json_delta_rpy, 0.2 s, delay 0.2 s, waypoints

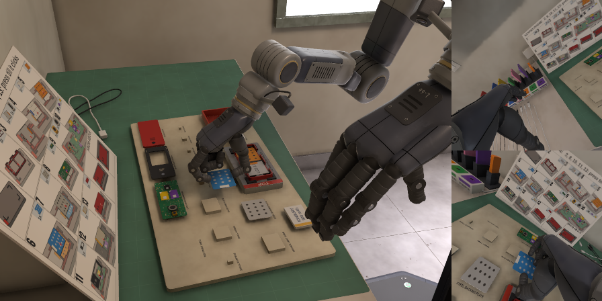R 541 -88 841, -1 11 -99, 100 2 -1, 24, tips 17 20 107, 17 74 108, 6 44 70, -10 41 62, -21 39 56. L 478 260 1049, 0 0 -100, -100 0 0, 96, tips 15 12 123, 21 -106 124, 4 -106 125, -13 -107 122, -28 -104 102. Base. Camera 719 571 1350, -23 -81 -54, -96 27 0

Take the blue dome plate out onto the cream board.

{"right": {"position": {"x": 29.0, "y": 32.8, "z": -22.3}, "rotation": {"roll": 0.9, "pitch": -0.4, "yaw": -0.1}, "grip": 0.22, "thumb": {"thumb_x": -0.2, "thumb_y": 1.8, "thumb_z": -1.0}, "index": {"index_x": 0.4, "index_y": -3.0, "index_z": -1.0}, "middle": {"middle_x": 0.0, "middle_y": 0.1, "middle_z": -0.5}, "ring": {"ring_x": -0.1, "ring_y": 0.2, "ring_z": -0.4}, "little": {"little_x": -0.2, "little_y": 1.2, "little_z": -1.1}}, "left": {"position": {"x": -0.5, "y": 0.1, "z": 0.1}, "rotation": {"roll": 0.2, "pitch": -0.1, "yaw": -0.1}}, "base": {"forward": -0.5, "left": -0.4, "turn_left": 0.0}}
